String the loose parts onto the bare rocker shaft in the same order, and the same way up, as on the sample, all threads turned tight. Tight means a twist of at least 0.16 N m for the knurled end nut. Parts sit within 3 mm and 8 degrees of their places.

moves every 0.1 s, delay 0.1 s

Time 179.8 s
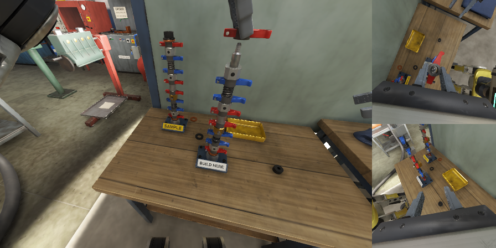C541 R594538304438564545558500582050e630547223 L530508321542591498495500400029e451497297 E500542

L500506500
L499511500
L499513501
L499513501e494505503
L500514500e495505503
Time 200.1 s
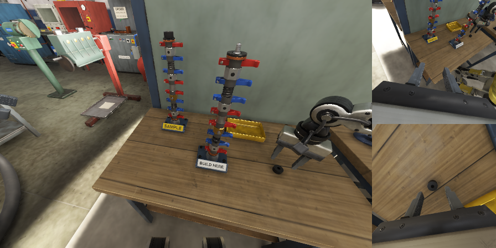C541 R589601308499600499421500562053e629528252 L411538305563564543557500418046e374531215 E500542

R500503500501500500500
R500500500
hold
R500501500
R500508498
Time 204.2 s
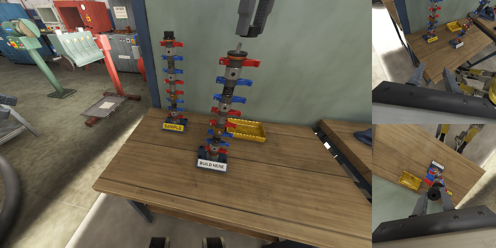C541 R531509321500600499413500451031e584484280 L411538305563564543557500418046e374531215 E500542

hold
R500500500
hold
R500500500
R500504500
R500509500
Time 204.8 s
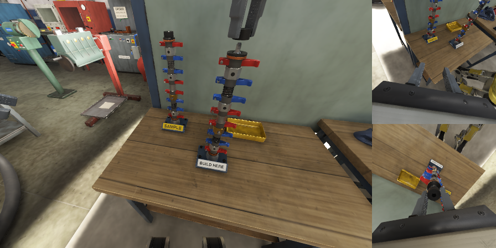C541 R529510321500600500413500451031e582484282 L411538305563564543557500418046e374531215 E500542

R501510500
R500509500500503500500
R500505500500522500500
R500502500500542500500e499492493
R500502500500550500500
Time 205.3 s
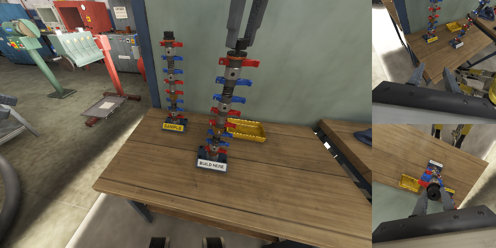C541 R529514321500600500404500472031e584485282 L411538306563564543557500418046e374531215 E500542

R500502500500552501500e498490490
R500502500500552501500
R500502500500552500500
R500502500500552500500e496489490
R500502500500553501500
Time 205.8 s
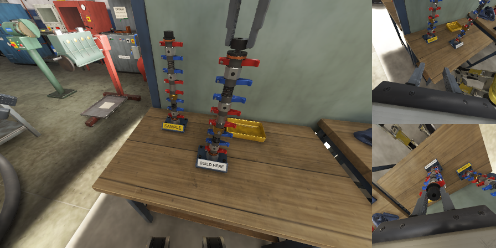C541 R529514321500600500423500563031e582480277 L411538305563564543557500418046e374531215 E500542

R500502500500553501500e495489489
R500502500500552500500
R500502500500552500500
R500502500500552500500e493489488
R500502500500552500500e494491491
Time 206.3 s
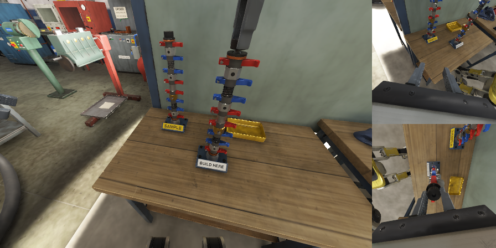C541 R529514321500600500510500599031e579474272 L411538305563564543557500418046e374531215 E500542

R500502500500552500500e498497496
R500502501500552500500e500500499
R500502501500553500500e502502501
R500502501501553500500
R500502501501552500500e500499498
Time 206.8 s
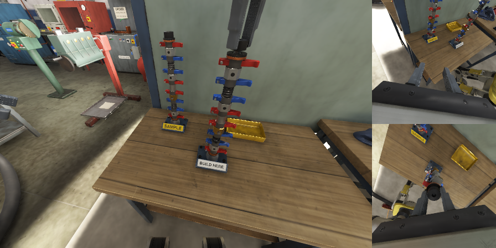C541 R529514321500600500589500546031e577472270 L411538305563564543557500418046e374531215 E500542

R500502501500552500500e503502502
R500502500500552500500e501501500
R500502501500552500500e500500499
R500502501500552500500e501501501
R500502501500552500500e502502501
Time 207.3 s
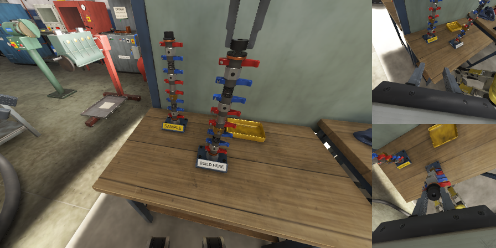C541 R529514321500600500588500452031e577472269 L411538306563564543557500418046e374531215 E500542

R500502501500552501500e500500499
R500502501500553501500e501500499
R500502501500553500500e502501501
R501502501501552500500
R501502500501548500500
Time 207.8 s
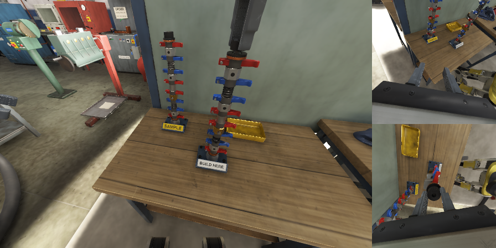C541 R529514321500600500508500400031e577472269 L411538306563564543557500418046e374531215 E500542

R501501501500531500500
hold
hold
hold
R500501500500500500513
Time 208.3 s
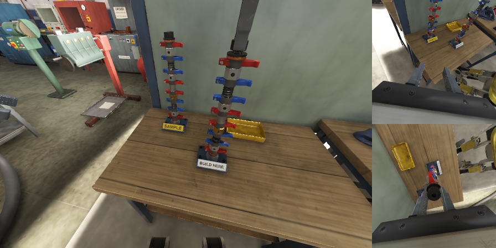C541 R529514321500600500472500404031e575470267 L411538305563564543557500418046e374531215 E500542

R500500500500496500500
R500499500500479500500
R500499500500460500500
R500500501500451500500
R500500500500449500500
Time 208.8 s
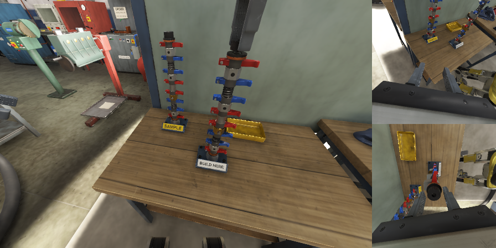C541 R529514321500600500512500401044e577472269 L411538305563564543557500418046e374531215 E500542

R500500500500450500500
R500500500500450499500
R500500500500450500500
R500500500500450500500
R500501500500449500500
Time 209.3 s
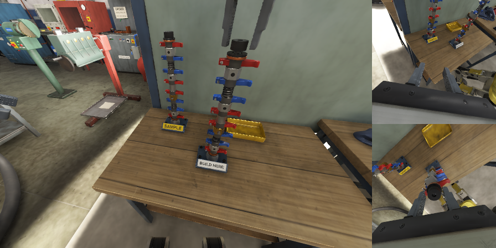C541 R529514321500600500588500453044e581478276 L411538305563564543557500418046e374531215 E500542

R500501500500449500500e503509507
R500500500500450500500
R500499500500450500500
R500500500500450500500e501502503
R500501500500450500500e500499499
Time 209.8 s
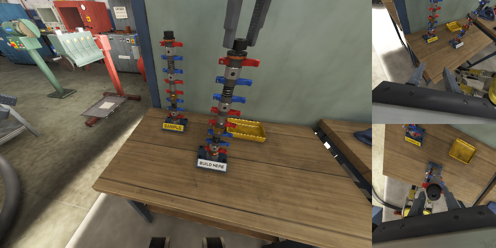C541 R529514321500600500589500545044e583483280 L411538305563564543557500418046e374531215 E500542

R500500499500449499500e500499499
R500500500500449500500e500501501
R499500500500450500500e500499500
R500500500500450500500e500501501
R500500500500449500500e500500500
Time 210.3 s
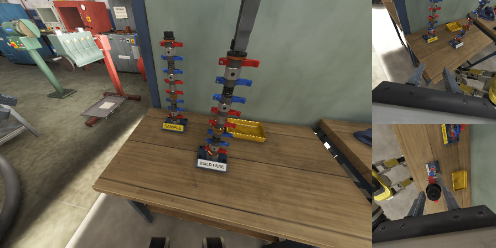C541 R529514321500600500515500599044e583483280 L411538305563564543557500418046e374531215 E500542

R500500500500449500500e500501501
R500500500500450500500e500500500
R500500500500450500500e499498499
R500500500500450500500e500499500
R500500500500449499500e499500500
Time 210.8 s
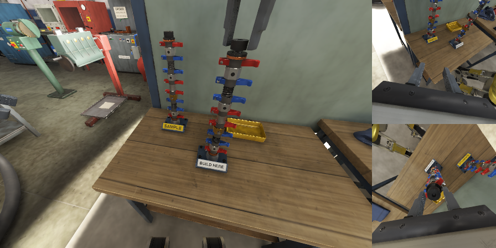C541 R529514321500600500427500569044e583483280 L411538305563564543557500418046e374531215 E500542

R500500500500449499500e500501501
R500500500500453500500e500501501
R500500500500471500500
R500500500500490500500
R500500500
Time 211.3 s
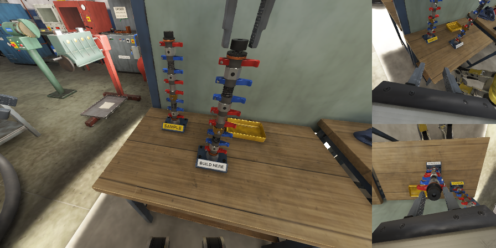C541 R529514321500600500400500501044e583484281 L411538305563564543557500418046e374531215 E500542

R500500500500500500460
R500500500500500500460
R500500500500500500470
hold
R500500500500504500500
R500500500500523500500
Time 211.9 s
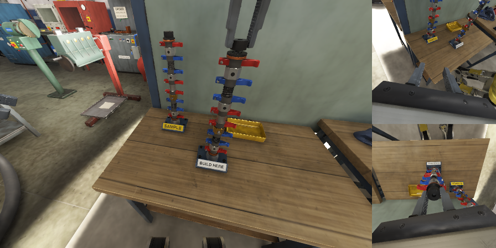C541 R529514321500600500400500501030e583484281 L411538305563564543557500418046e374531215 E500542

R500500500500543500500e497490491
R500500500500551500500
R500500500500552500500
R500500500500553500500e496489489
R500500500500553500500
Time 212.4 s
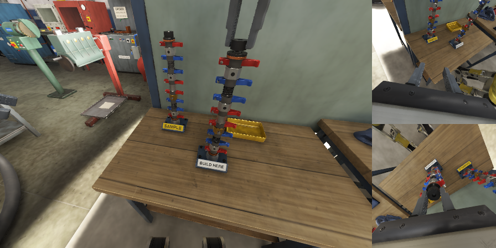C541 R529514321500600500426500568030e582480277 L411538305563564543557500418046e374531215 E500542

R500500500500553500500
R500500500500553500500e494489488
R500500500501553500500
R500500500501553500500
R500500500501553500500
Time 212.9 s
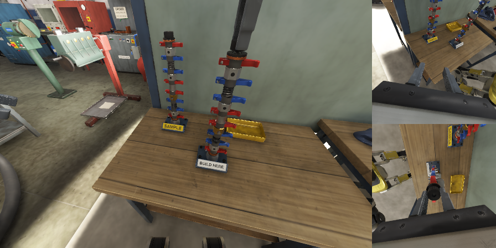C541 R529514321500600500518500598030e579474271 L411538306563564543557500418046e374531215 E500542

R500500500501553500500e497496495
R500500501501553500500e500499498
R500500501501553500500e501501500
R500500500501553500500e502501501
R500500500501553500500
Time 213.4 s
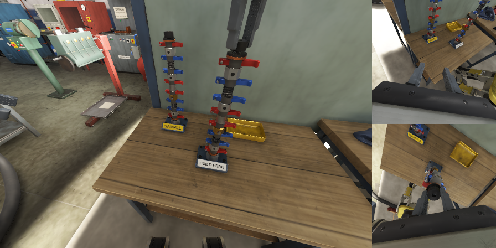C541 R529514321500600499593500537030e577472269 L411538305563564543557500418046e374531215 E500542

R500500500501553500500e500499498
R500500501501553500500e502502501
R500500500500553500500e501501501
R500500500500553500500e500500500
R500500500500553500500e501501500
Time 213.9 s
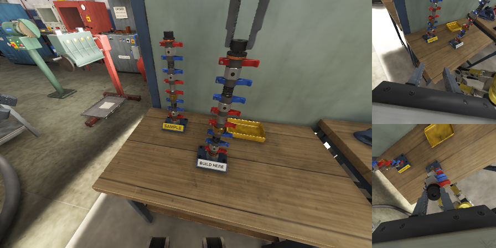C541 R529514321500600500581500442030e577472269 L411538305563564543557500418046e374531215 E500542

R500500500500553500500e500499499
R500500500501553500500e500498498
R500500500501553500500
R500500500501553500500
R500500500501550500500
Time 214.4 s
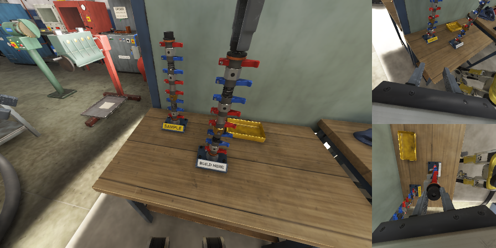C541 R529514321500600500495500400030e576471268 L411538306563564543557500418046e374531215 E500542

R500500500501531500500
R501500500501511500500
hold
hold
R500500500501500500514
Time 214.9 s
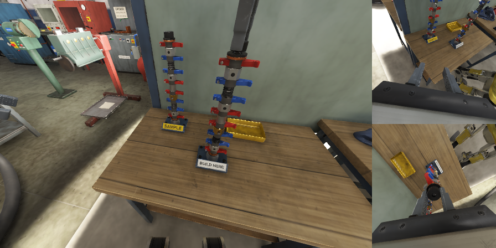C541 R529514321500600499449500414030e574469265 L411538305563564543557500418046e374531215 E500542

R500500500501496500500
R500500500500478500500
R500500501500458500500
R500501501500449500500
R500500500500447500500e509509510
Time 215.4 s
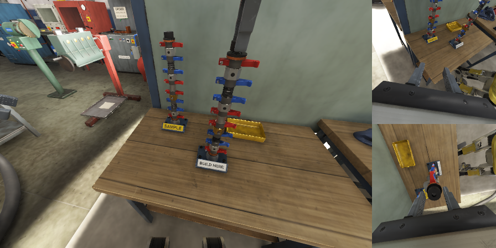C541 R529514321500600500489500401044e576471268 L411538305563564543557500418046e374531215 E500542

R500500500500447500500
R500500500500448500500
R500501500500448499500
R500500500500447500500
R500500500500447500500e505510509
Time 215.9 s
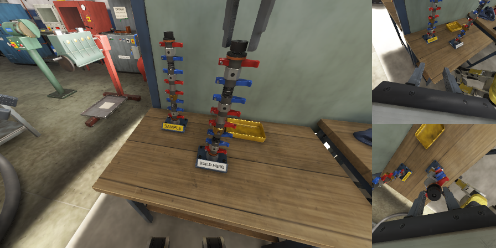C541 R529514321500600500578500437044e581477274 L411538305563564543557500418046e374531215 E500542

R500500500500448500500
R500500499500448500500
R500500500500447500500
R500500500500447499500e501508508
R500500500500448499500e500503503
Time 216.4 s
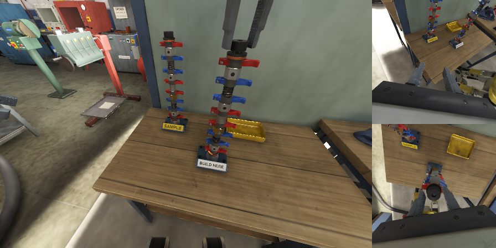C541 R529514321500600500595500532044e583482279 L411538305563564543557500418046e374531215 E500542

R499500500500448500500e500501501
R500500500500447500500e500499499
R500500500500447500500
R500500500500447500500e500500500
R500501501500447500500e499498499
